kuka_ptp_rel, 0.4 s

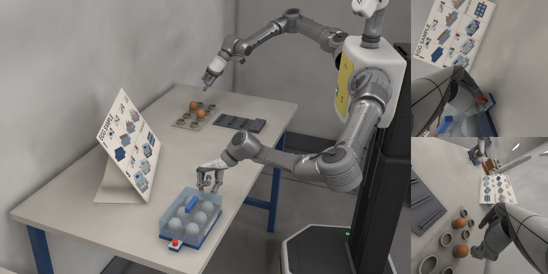R joints 67 80 -76 113 84 -29 -31, 677 -313 154, 43 -10 -89, 29 96 3, 30, tips 13 19 134, 16 83 135, 7 47 80, -11 43 71. L joints 34 73 -58 118 24 -59 44, 615 396 40, 12 37 -92, -95 32 1, 4, tips 16 -36 134, 17 -64 135, 7 -49 68, -11 -46 60. Torso joints 741. Base. Camera 507 1606 936, 8 -87 -48, -100 -10 1

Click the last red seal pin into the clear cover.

R: PTP_REL {A1 0.07, A2 -0.25, A3 -0.02, A4 -0.31, A5 0.17, A6 -0.12, A7 -0.16}
R: GRIP(30.1)
L: PTP_REL {A1 -0.92, A2 -1.31, A3 -0.33, A4 -1.64, A5 -1.46, A6 0.91, A7 0.07}
L: GRIP(0.0)
L: SET_thumb({thumb_x 2.1, thumb_y -13.0, thumb_z -6.8})
L: SET_index({index_x 2.7, index_y 12.6, index_z -7.3})
L: SET_middle({middle_x 0.0, middle_y 0.1, middle_z -1.1})
L: SET_ring({ring_x 0.0, ring_y -1.0, ring_z 0.1})
